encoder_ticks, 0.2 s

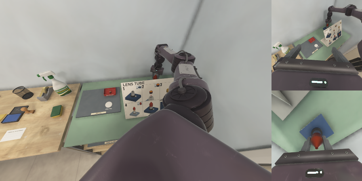R joints 56 71 -65 35 -78 0 127, 380 -692 100, 0 0 -100, 97 25 0, 39. L joints 106 58 -67 99 -70 43 -109, 488 107 564, 12 -81 -57, -99 -9 -7, 110. Torso joints 844. Base. Head -50 51. Camera 105 -61 710, 41 -49 -77, -77 -64 0
2689,2857,1311,2448,1165,2045,3496,39,3256,2709,1288,3179,1247,2536,802,110,844,0,0,2048,1478,2623

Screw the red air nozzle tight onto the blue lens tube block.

2688,2856,1312,2448,1164,2045,3501,64,3256,2709,1289,3179,1247,2537,802,110,844,0,0,2048,1478,2623
